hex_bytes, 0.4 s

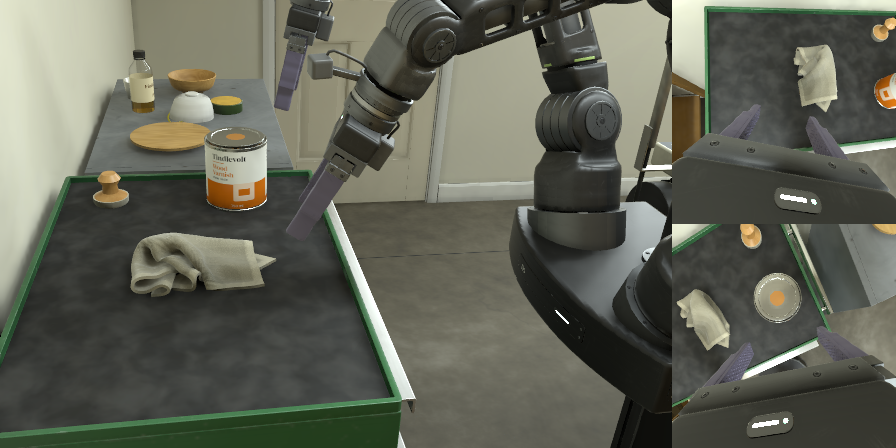R -66 324 1129, -22 98 1, 5 0 100, 110. L -20 374 776, -47 88 5, 12 0 99, 80. Camera 1489, 2 45 89, 100 -5 0

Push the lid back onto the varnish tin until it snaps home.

7EF7F78008008008000008067FE80780080080046C
